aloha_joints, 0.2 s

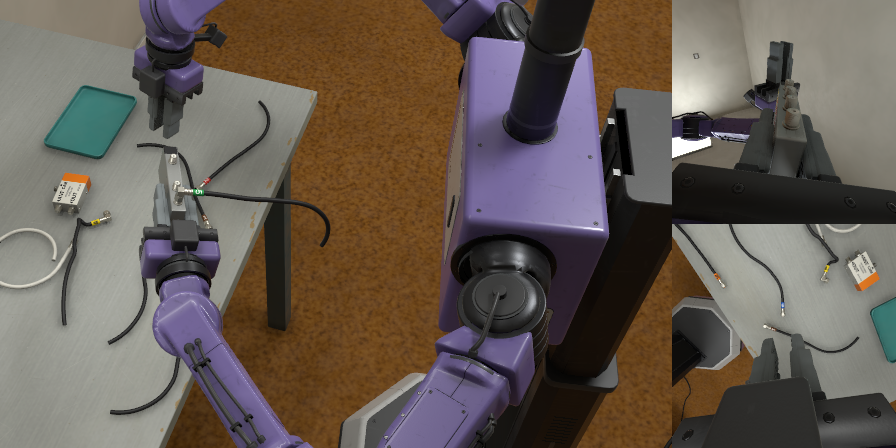R joints 122 33 60 90 -40 -81 7, 568 -128 1051, 13 15 -98, 89 -46 5, 17. L joints 76 67 94 118 10 -24 -112, 506 62 1109, 31 -95 0, 92 30 26, 24. Torso joints 762. Camera 231 833 2049, 4 -63 -78, -99 -11 4
[1.323, 1.162, 1.649, 2.051, 0.167, -0.427, -1.960, 0.26, 2.130, 0.584, 1.043, 1.570, -0.696, -1.413, 0.129, 0.18, 0.762]

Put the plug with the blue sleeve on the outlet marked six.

[1.323, 1.164, 1.651, 2.052, 0.169, -0.429, -1.959, 0.00, 2.009, 0.497, 0.978, 1.515, -0.778, -1.328, 0.183, 0.18, 0.761]
